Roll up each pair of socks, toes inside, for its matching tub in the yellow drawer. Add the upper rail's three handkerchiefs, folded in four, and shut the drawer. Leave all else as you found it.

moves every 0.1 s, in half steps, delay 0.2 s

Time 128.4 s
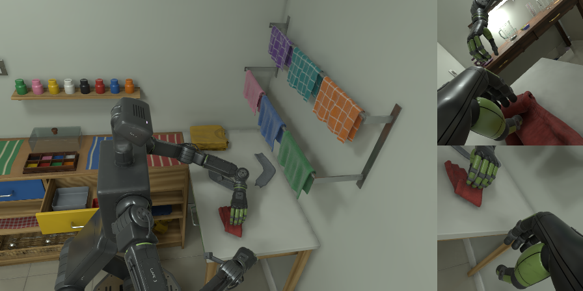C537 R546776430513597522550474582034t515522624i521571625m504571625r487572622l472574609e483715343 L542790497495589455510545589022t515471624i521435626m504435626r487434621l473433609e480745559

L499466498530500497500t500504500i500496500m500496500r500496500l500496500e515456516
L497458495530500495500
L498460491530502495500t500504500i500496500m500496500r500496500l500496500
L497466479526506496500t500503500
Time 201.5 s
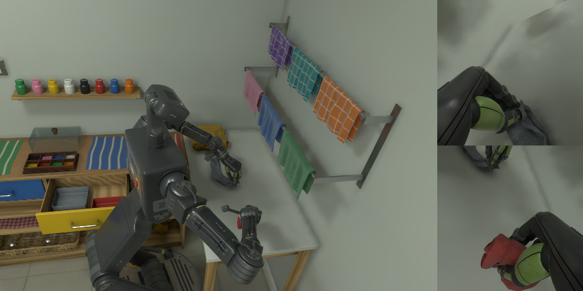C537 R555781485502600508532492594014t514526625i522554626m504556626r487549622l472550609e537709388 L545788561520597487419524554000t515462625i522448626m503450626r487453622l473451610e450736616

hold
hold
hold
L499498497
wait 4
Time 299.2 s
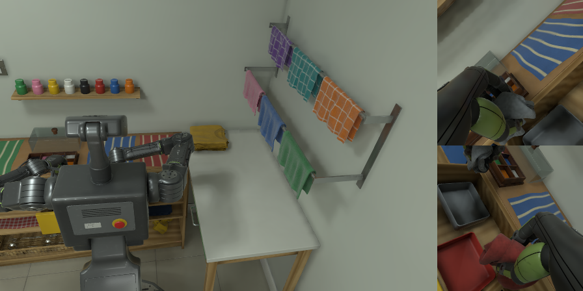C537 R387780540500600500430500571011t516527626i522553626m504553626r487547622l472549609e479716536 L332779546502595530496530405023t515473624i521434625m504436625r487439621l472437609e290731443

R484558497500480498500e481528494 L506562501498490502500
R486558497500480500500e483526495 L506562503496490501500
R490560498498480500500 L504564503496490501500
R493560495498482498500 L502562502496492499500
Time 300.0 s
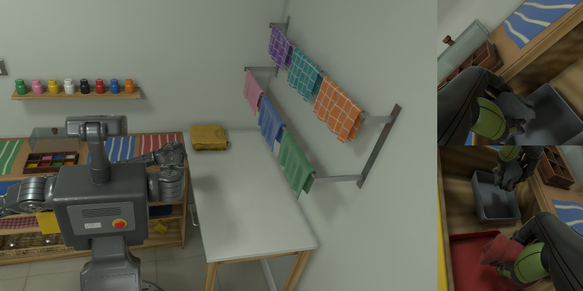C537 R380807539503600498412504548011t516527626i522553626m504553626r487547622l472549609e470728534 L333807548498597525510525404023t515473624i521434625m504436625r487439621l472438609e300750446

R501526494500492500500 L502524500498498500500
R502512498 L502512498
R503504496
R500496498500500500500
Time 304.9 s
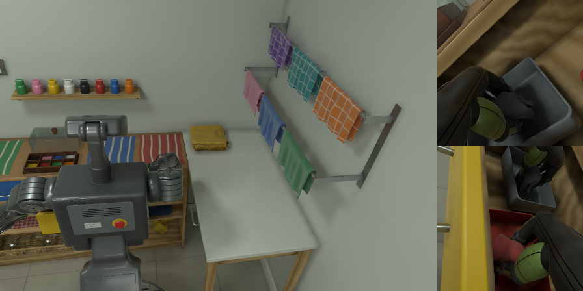C537 R382832536508600497407509536011t516527626i522553626m504553626r487547621l472549609e465739529 L333831551498598520513520403023t515473624i521434625m504436625r487439621l472438609e311760452

hold
R502498498
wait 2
Rt499507499i499497499m500499499r500502500l500502500 L500496500i500499500
Ri499501499m500502499r500506501l499505500 Lt500502501i500497501m500497501r500495501l500495500
Rt499498499i500515501m500515500r500515501l499520501 Lt500504501i500496501m500494501r500491501l500491500
Rt499506498i500507499m500507499r500512500l501511500 L500498498502500502500t500506500i500494500m500492500r500489500l500490500
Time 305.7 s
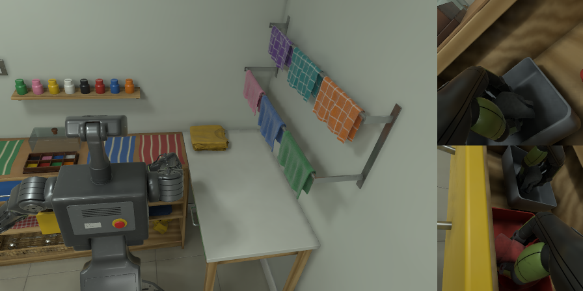C537 R383832535508600497407509536011t516527626i521553626m504553626r487548621l472549609e465740529 L333832552498598520513520403023t515473624i521434625m504436625r487439621l472438609e311760452

R502498500500498498500t499493499i500517498m501516499r501519500l502518499 Lt500505500i500495500m500494500r500491500l500491500
Rt499500499i500504498m500504499r501507499l501505499
R500498498500500500500t499489499i500511499m500510500r501510499l500511500 L502496500t500504500i500496500m500496500r500495500l500495500
R502498498t500493500i500506500r500507500l500508500
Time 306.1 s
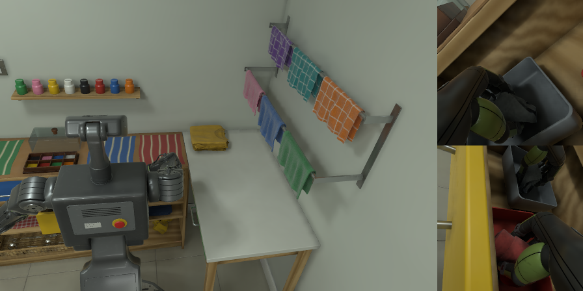C537 R383832536509600497407509536022t515528625i521565626m504565625r487564622l472565609e465739529 L332832551497598521513521403035t515478624i521428625m504428625r487428622l472427609e311761452

Rt500494500
hold
Rr500501500
Rt500498500i500502500m500503500r500502500l500502500 L500496498t500503500i500498500m500497500r500498500l500497500
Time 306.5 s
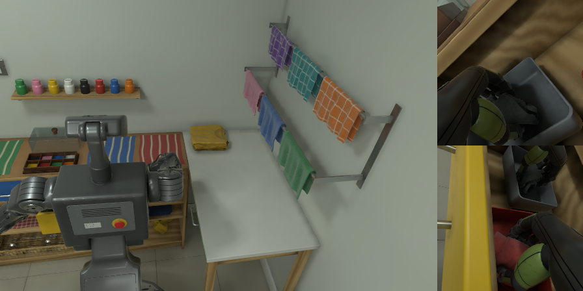C537 R383832536509600497407509536041t515519624i521575625m504575625r488575622l472577609e465739529 L332831552497598521513521403043t515482624i521424625m504424625r487423622l472422609e311761452

hold
Rm500502500l500502500 L500496498500498500500i500498500m500498500
hold
Rt500497500i500503500m500502500r500503500l500503500 Lt500503500i500497500m500498500r500497500l500498500
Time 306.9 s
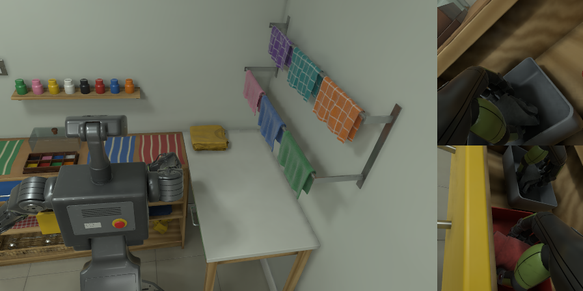C537 R383832536509600497407509536045t515517624i521577625m504577625r488577622l472579609e465739529 L332831552497598521513521403047t515484624i521422625m504422625r487422622l472419609e311761452

hold
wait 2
Rt500497500i500502500m500503500r500503500l500502500 L502496498t500503500i500497500m500497500r500497500l500497500
R500494498 L502494498
R502492498t501496500i500504500m500504500r500504500l500503500 L502492498t500504500i500496500m500495500r500496500l500496500
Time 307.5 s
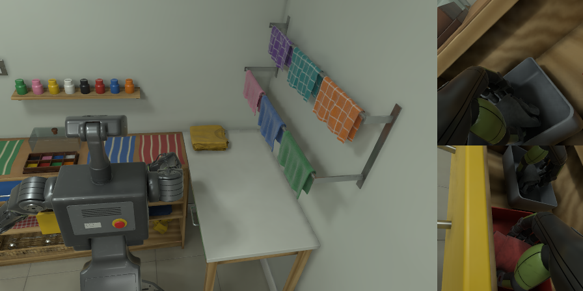C537 R383832536509600497407509536051t515514624i521580625m504579625r488580622l472582609e465739529 L332831552497598521514521403053t515487624i521420625m504420625r487419622l472417609e311761451

R502488500l500503500 L502488498498500500500i500497500
R502484500t500496500i500504500m500504500r500504500l500505500 L500484498t500504500i500496500m500496500r500496500l501498500
R500476498 L502476498l500498500
R500466498t500497500i500503500m500503500r500503500e504476511 L503464494
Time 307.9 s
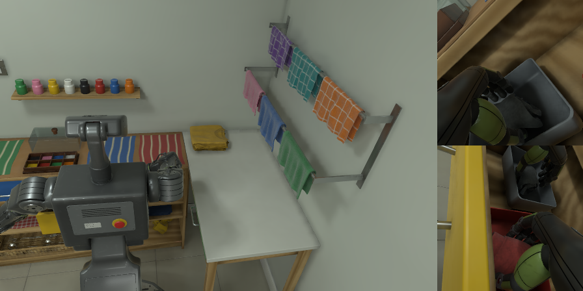C537 R383831536509600497407509536058t515510624i521584625m504584625r488584622l472586609e465738529 L332830551497598520514520403061t514491624i521415625m504415625r487415622l472412609e310760452

R501450504501504504500e512468514 L504448491504500501500
R501436508503506507500e522468514 L505438487508500501500t501500500r501501500
R503430507503508507500 L505432485510502502500
R505430507503512507500t500501500i500499500m500499500r500499500l500499500 L505430485510502502500t500499500i500501500l500500499
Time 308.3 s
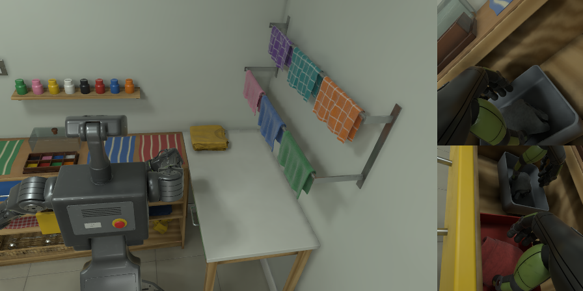C537 R383824536508600497407508537065t515507624i521587625m504587625r488588622l472590609e467734531 L332823551497598521514521403066t514494624i521413625m504413625r487412622l472412609e307757450

R508432510504514509500 L505432487510502502500t500495500i500503500m500502500r500501500e475472483
R515434509506518509500t500502500m501500500r500497500l500498500 L504434489510502500500t500497500m500503500r500503500l500501500e474470485
R521434510506522509500t500506500i500497500m500499499 L502434488510502502500t500496500i500503500m500502500
R524434511506524511500t500504500i500496500m500496500r500496500l500497500 L502434488510504502500i500503500m500504500r500504500l499499499
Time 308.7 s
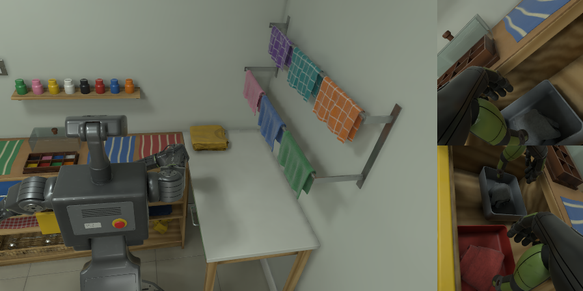C537 R383809538502600500411502545065t515507624i521587625m504587625r488587622l472588609e474729533 L333808548496596528512529405064t515492624i521414625m504413625r488413622l473414610e302752445

R528438511508526512500t500504500m500498500e541492497 L500438490510506502500t500497500m500501500l499499499
R531442510508526510500i500496500m500496500r500496500l500496500e537492497 L499442492508504499500i500503500m500504500r500503500l499497498
R529448509508524510500t500503500i500498500m500499500l500498500e531496496 L499448492506504499500t500497500m500501500l499499498
R527458507506522509500t500505500i500497500m500499500l500498500e523496496 L501456494506504501500t500498500i500503500m500504500r500502500l499496498
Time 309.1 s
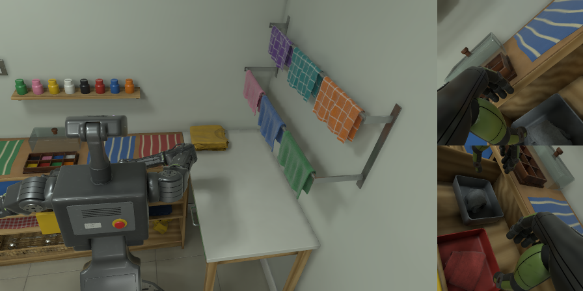C537 R388795541494600505420492560057t515512624i521583625m504584625r488583622l472585609e484727533 L333794546496593536509536407056t515488624i521417625m504417625r488417622l473418611e297745441

R522470504505518507500t500501500i500499500e517498497 L501468496506504501500t500496500m500501500l499501498
R514478503504512503500t500505500i500496500m500498500e509502498 L501478496504502501500t500501500i500501500
R508488499502506500500t500501500i500499500m500499500e504502499 Lt500501500m500501500
Rt500498500m500497500 Lt500501500
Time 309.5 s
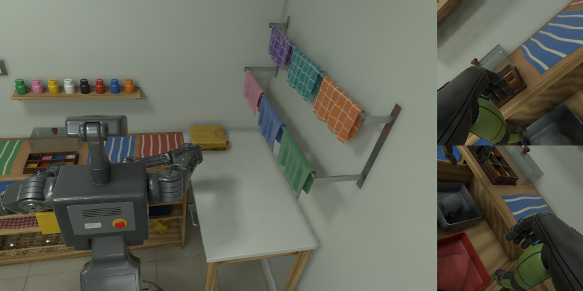C537 R393786543489599512432484572051t515516624i521580625m504583625r488581622l472582609e490726532 L333785545497592540507540409050t515485624i521421625m504420626r488419622l473416609e294740439

Rm500498500
Rt500498500
R502496500m500499500r500499500l500499500 L502494498t500499500i500501500m500501500r500501500
R508478503502502502500 L504478499504500501500
